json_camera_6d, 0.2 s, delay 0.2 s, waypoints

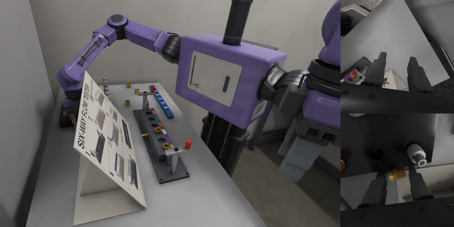R -373 46 823, 6 91 40, 92 -21 34, 42. L 190 74 305, -10 84 53, -45 43 -78, 41. Base. Camera 534, 10 -84 -53
{"right": {"position": [-0.373, 0.046, 0.823], "rotation": [-0.391, -0.350, 0.851, 0.919, -0.206, 0.337], "gripper": 0.042}, "left": {"position": [0.190, 0.074, 0.305], "rotation": [0.885, 0.319, -0.339, -0.454, 0.430, -0.780], "gripper": 0.041}, "base": [0.000, 0.000, 0.000]}

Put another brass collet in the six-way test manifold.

{"right": {"position": [-0.374, 0.049, 0.823], "rotation": [-0.390, -0.350, 0.851, 0.919, -0.209, 0.335], "gripper": 0.002}, "left": {"position": [0.191, 0.073, 0.305], "rotation": [0.885, 0.319, -0.339, -0.454, 0.430, -0.780], "gripper": 0.041}, "base": [0.000, 0.000, 0.000]}
